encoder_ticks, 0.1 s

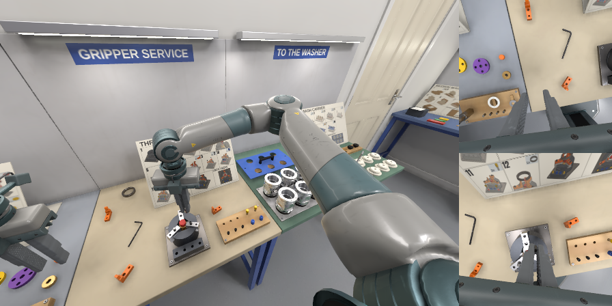R joints 99 21 -98 113 -84 83 -70, 506 -32 123, 0 -1 -100, -33 -94 1, 7. L joints 106 61 -98 130 -81 89 -114, 459 295 161, 1 0 -100, -5 -100 0, 34. Torso joints 665. Base. Camera 136 -35 588, 75 -34 -57, -41 -91 0
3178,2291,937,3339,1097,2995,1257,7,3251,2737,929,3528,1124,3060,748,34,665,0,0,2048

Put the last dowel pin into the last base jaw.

3170,2260,934,3307,1089,2986,1206,0,3252,2736,930,3528,1126,3061,749,34,664,0,0,2048
